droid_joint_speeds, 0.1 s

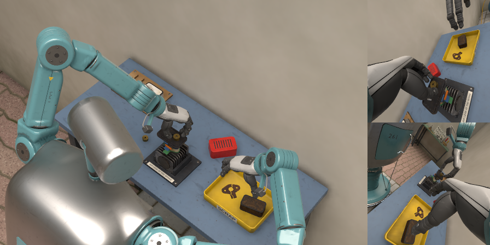R joints 116 66 -89 110 127 -75 -47, 438 -228 183, 0 1 -100, -1 100 1, 96, tips 15 -11 123, 21 104 124, 4 104 125. L joints 169 7 -144 124 99 -15 69, 455 32 177, 0 1 -100, -84 54 1, 26, tips 15 -26 124, 21 -67 125, 4 -67 125. Torso joints 209. Base. Camera -411 -739 1680, 48 41 -78, 66 -75 1

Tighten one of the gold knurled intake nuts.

[0.00, 0.00, 0.00, 0.00, 0.00, 0.00, -0.01, 0.00, 0.000, 0.000, 0.000, 0.000, 0.000, 0.000, 0.000, 0.000, 0.000, -0.23, -0.13, 0.66, -0.10, -0.10, -1.62, 1.94, 0.73, 0.000, 0.000, 0.000, 0.000, 0.000, 0.000, 0.000, 0.000, 0.000, 0.001, 0.000, 0.000, 0.00]
